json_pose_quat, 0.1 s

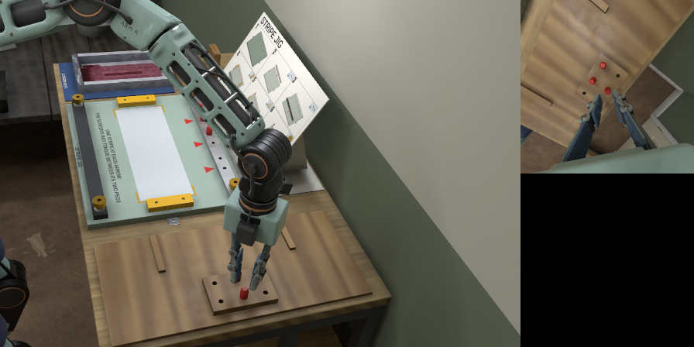R 550 -335 87, -1 0 -100, 78 -63 -1, 26. Base. Camera 241 -1023 943, 32 71 -63, 94 -32 12
{"arm": {"position": [0.550, -0.335, 0.087], "rotation": [0.002, -0.902, -0.431, 0.003], "gripper": 0.026}, "base": [0.000, 0.000, 0.000]}

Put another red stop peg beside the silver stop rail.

{"arm": {"position": [0.549, -0.336, 0.078], "rotation": [-0.001, -0.902, -0.431, 0.003]}}
